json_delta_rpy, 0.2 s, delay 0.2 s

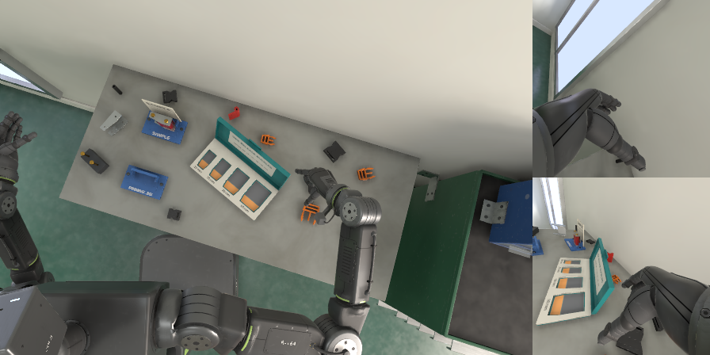R 358 -440 991, -9 41 -91, 97 26 2, 55, tips 13 -8 104, 13 83 106, 5 36 63, -8 33 55, -18 33 50. L 495 262 1063, 79 -62 -2, -59 -76 28, 81, tips 13 10 103, 18 -89 104, 3 -89 105, -11 -90 102, -24 -88 86. Base. Camera 239 -324 1911, 15 -2 -99, 0 -100 2

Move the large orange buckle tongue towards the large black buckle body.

{"right": {"position": {"x": -16.4, "y": -25.7, "z": -19.8}, "rotation": {"roll": -5.3, "pitch": -2.5, "yaw": 5.7}}, "left": {"position": {"x": -0.1, "y": -0.3, "z": 0.1}}}
